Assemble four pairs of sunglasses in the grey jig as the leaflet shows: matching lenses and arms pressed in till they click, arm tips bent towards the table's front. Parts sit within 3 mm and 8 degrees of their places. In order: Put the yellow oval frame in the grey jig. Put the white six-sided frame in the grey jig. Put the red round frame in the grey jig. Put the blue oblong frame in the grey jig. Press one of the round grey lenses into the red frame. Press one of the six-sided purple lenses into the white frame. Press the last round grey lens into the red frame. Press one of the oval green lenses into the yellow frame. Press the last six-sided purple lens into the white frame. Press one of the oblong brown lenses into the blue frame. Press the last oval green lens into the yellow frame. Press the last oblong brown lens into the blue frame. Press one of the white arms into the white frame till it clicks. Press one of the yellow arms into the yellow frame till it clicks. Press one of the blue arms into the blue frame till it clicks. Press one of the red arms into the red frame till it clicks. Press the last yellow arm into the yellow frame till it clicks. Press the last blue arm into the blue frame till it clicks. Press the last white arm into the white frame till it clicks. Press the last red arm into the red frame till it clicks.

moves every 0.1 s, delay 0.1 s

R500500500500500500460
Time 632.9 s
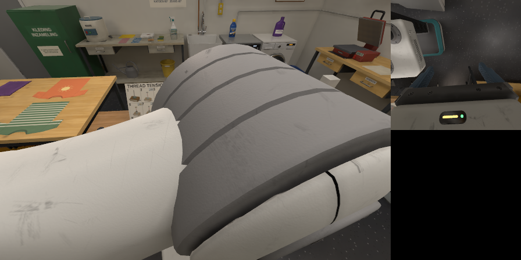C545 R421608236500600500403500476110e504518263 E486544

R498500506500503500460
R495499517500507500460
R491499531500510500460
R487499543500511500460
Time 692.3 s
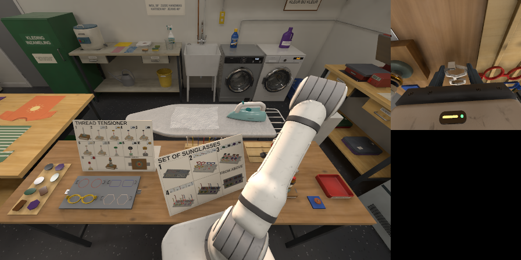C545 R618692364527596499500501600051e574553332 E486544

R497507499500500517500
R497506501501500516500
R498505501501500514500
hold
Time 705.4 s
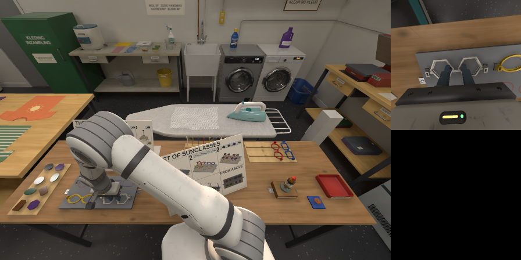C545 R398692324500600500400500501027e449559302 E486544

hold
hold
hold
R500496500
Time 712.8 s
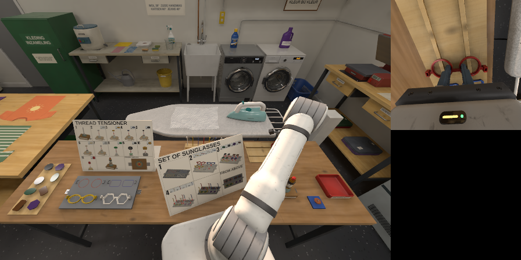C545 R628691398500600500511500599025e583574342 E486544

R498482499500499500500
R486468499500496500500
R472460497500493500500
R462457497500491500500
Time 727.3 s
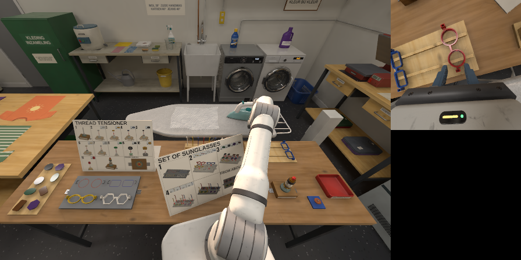C545 R595683411501590456404514526040e563589360 E486544

R500499491508520492500
R499499491508520493500
R499499491508520493500
R500499490508520494500
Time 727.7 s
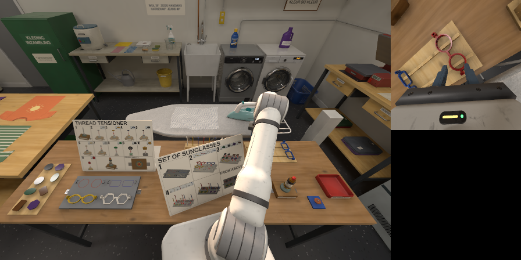C545 R595682407501594467418520554040e563577355 E486544

R500499491508521495500
R500499492508521495500
R500500492508521495500
R500500492508521496500
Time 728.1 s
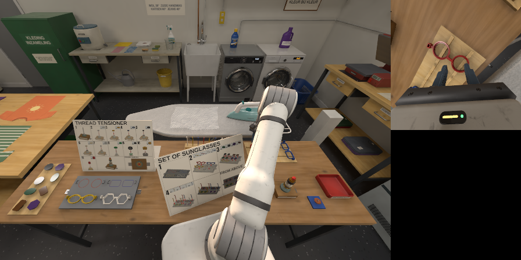C545 R595682404501598478439518578040e563568350 E486544

R500499493508521497500
R499499494507521498500
R499500494507521498500
R500500495508522498500
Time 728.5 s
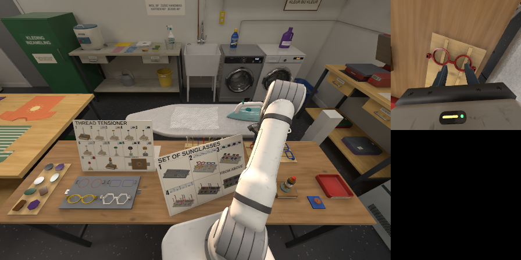C545 R595682401500599489467511594040e563562346 E486544

R500500495508522499500
R500502494506517500500
R500507493503508500500
R500508494
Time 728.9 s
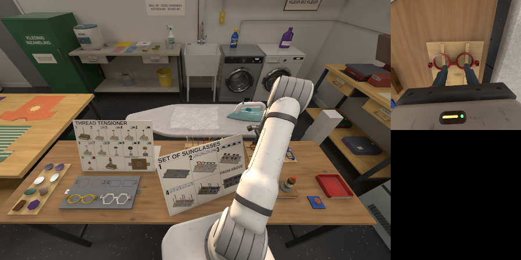C545 R595683399500600499495501600040e564557342 E486544

R499505496
hold
hold
hold
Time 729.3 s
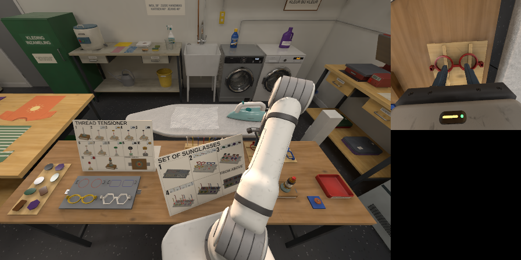C545 R594685397500600500497500600040e564557342 E486544

R501508500
R501515500
R500518500
R500513501
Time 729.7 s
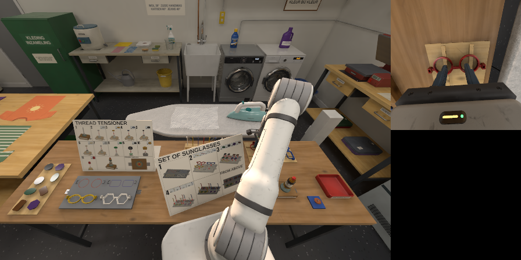C545 R594689397500600500497500600040e565559343 E486544

R500507500
hold
hold
hold
R500500500500500500460
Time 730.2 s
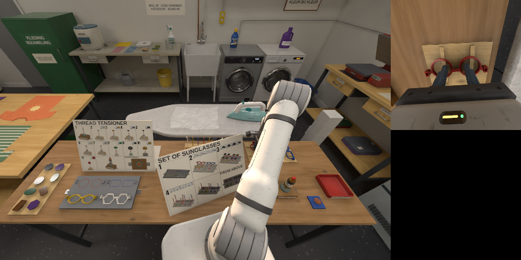C545 R595692397500600500497500600040e566562345 E486544

hold
hold
hold
hold
hold
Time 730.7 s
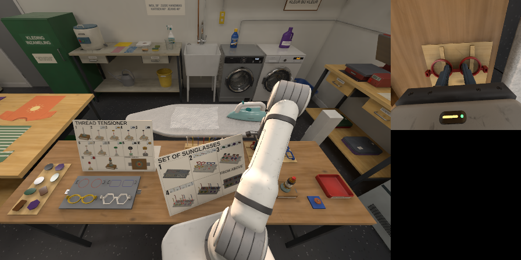C545 R595692397500600500497500600030e566562345 E486544

R500502500
hold
hold
hold
hold
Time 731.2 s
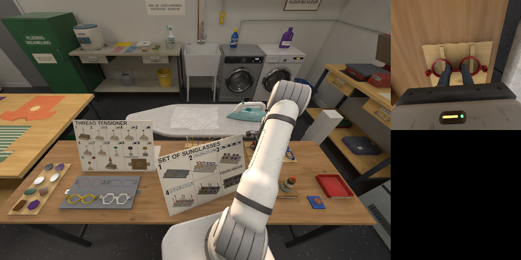C545 R595691397500600500497500600025e566562345 E486544

R500491500
R498481501500499500500
R486469503500496500500
R472462506500493500500
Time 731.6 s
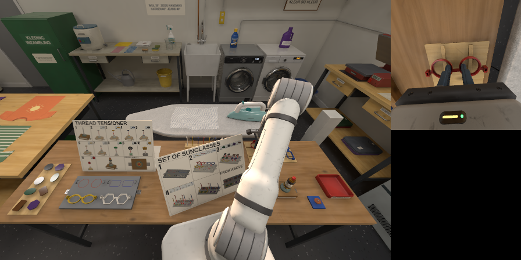C545 R594687397500600500496500600025e565559343 E486544

R462459508500492500500
R459460508500492500500
R458461509499491501500
R458462509499491501500
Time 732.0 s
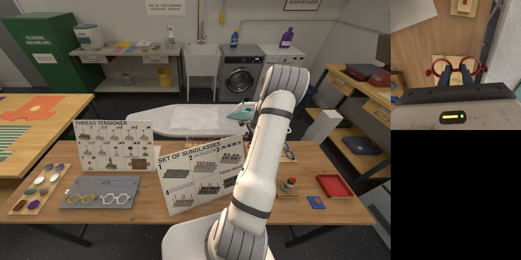C545 R578670400501600500484500599025e554548339 E486544

R457463509500491500500
R456464507500491500500
R453467505500491501500
R451470504500492501500
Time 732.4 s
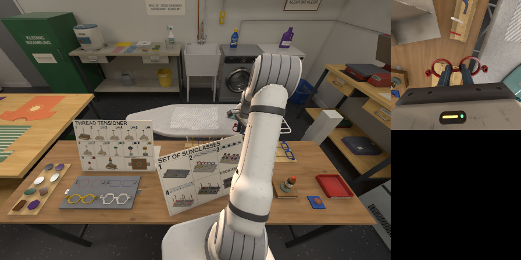C545 R560654404501600500471500596025e543540334 E486544

R449475501500492500500
R447480498500491500500
R446483494500491501500
R446484491500491501500
